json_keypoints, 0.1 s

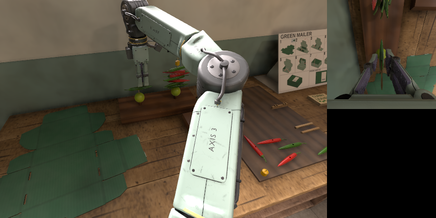R 801 185 1019, -1 0 -100, -90 -43 1, 21. Base. Camera 240 13 1357, 75 11 -65, 15 -99 0
{"arm": {"points": [801.4, 185.2, 1139.5, 819.3, 193.7, 1019.4, 782.2, 176.3, 1019.6]}, "base": [0.0, 0.0, 0.000]}

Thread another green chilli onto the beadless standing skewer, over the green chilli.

{"arm": {"points": [805.8, 149.4, 1176.5, 823.5, 158.0, 1056.4, 786.4, 140.5, 1056.6]}, "base": [0.1, -0.2, 0.000]}
